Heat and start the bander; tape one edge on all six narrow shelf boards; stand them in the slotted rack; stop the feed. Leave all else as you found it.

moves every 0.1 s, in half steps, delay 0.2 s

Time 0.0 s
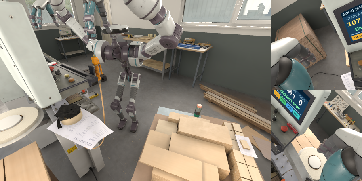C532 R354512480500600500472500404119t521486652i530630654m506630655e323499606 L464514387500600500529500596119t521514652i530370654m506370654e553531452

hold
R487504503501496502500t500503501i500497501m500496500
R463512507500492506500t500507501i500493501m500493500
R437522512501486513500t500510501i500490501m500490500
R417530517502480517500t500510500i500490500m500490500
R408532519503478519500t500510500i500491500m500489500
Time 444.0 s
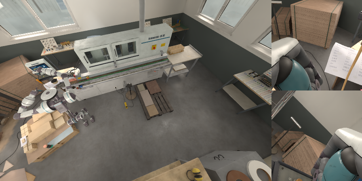C557 R000841583457589517410459487000t530555600i526560654m508555593e119845570 L000890513512581558599496485000t530446600i526441653m509445593e000880374

R604476490
R604476481
R599480466
R592484451e584486519
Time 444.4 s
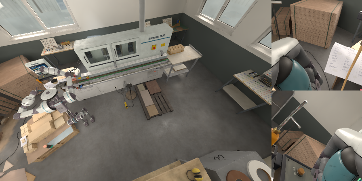C557 R000836582456588518410458487000t530555600i526560654m508555593e139844578 L000890514512581557599496484000t530446600i526441653m509445593e000879373

R584488435
R578490424
R572492417
R568494418e556480502
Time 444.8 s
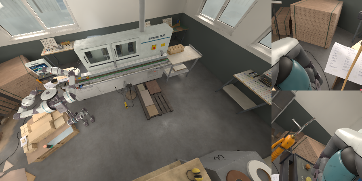C557 R004833571456588518410458487000t530555600i526560654m508555593e155842581 L000890514512581558599496484000t530446600i526441653m509445593e000879373

R566494418
R565494422
R552496438
R537496455
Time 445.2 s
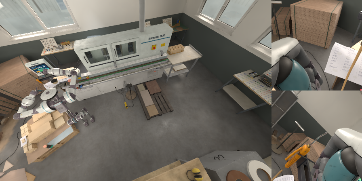C557 R020831552456588518410458487000t530555600i526560654m508555593e166839582 L000890514512581558599496484000t530446600i526441653m509445593e000879373

R517500476
hold
R498500500
hold
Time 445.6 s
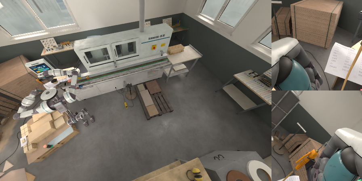C557 R025830546456588517410458487000t530555600i526560654m508555593e169838582 L000890514512581557599496485000t530446600i526441653m509445593e000879373

hold
hold
R502500498
hold
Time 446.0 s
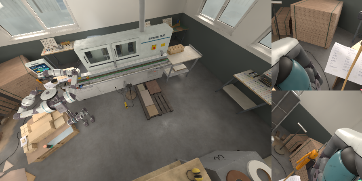C557 R025830546457589517410458487000t530555600i526560654m508555593e169838582 L000890514512581557599496485000t530446600i526441653m509445593e000879374

hold
R500498500
hold
hold
hold
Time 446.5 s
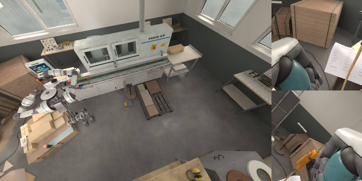C557 R025830546457589517410458487000t530555600i526560654m508555593e169838582 L000890514512581557599496485000t530446600i526441653m509445593e000879374

hold
hold
hold
hold
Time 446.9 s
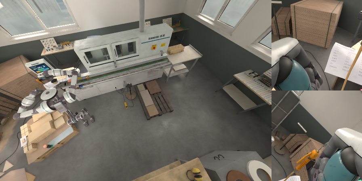C557 R025830546457589517410458487000t530555600i526560654m508555593e169838582 L000890514512581557599496485000t530446600i526441653m509445593e000879374

hold
hold
hold
hold
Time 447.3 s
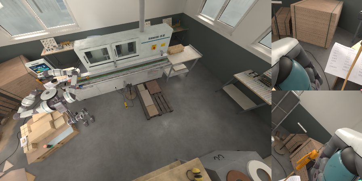C557 R025830546457589517410458487000t530555600i526560654m508555593e169838582 L000890514512581557599496485000t530446600i526441653m509445593e000879374

done
